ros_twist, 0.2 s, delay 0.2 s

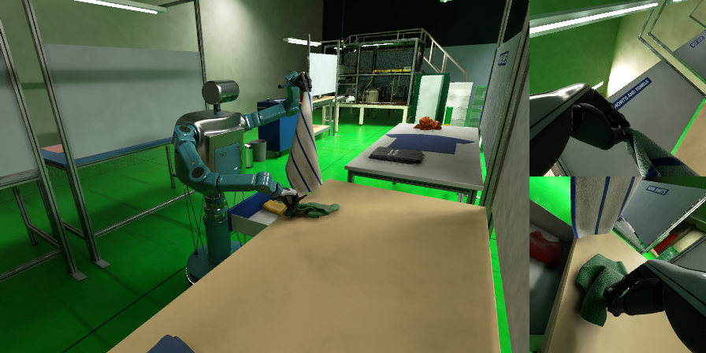R 641 -121 855, 9 21 -97, 40 89 23, 0, tips 15 46 125, 22 61 126, 5 44 124. L 555 160 1353, 63 -44 -65, -53 37 -76, 0, tips 14 -38 124, 22 -51 126, 4 -48 125. Base. Camera 1255 -1108 1435, -57 75 -34, 80 60 -3

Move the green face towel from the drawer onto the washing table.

right_twist: {linear: {x: -0.018, y: -0.041, z: -0.035}, angular: {x: -0.08, y: 0.01, z: 0.00}}
right_gripper: {position: 0.000}
right_thumb: {thumb_x: 0.000, thumb_y: 0.000, thumb_z: 0.000}
right_index: {index_x: 0.000, index_y: 0.000, index_z: 0.000}
right_middle: {middle_x: 0.000, middle_y: 0.000, middle_z: 0.000}
left_twist: {linear: {x: 0.000, y: 0.000, z: 0.000}, angular: {x: 0.00, y: 0.00, z: 0.00}}
left_gripper: {position: 0.000}
left_thumb: {thumb_x: 0.000, thumb_y: 0.000, thumb_z: 0.000}
left_index: {index_x: 0.000, index_y: 0.000, index_z: 0.000}
left_middle: {middle_x: 0.000, middle_y: 0.000, middle_z: 0.000}
cmd_vel: {linear: {x: 0.000, y: 0.000}, angular: {z: 0.00}}
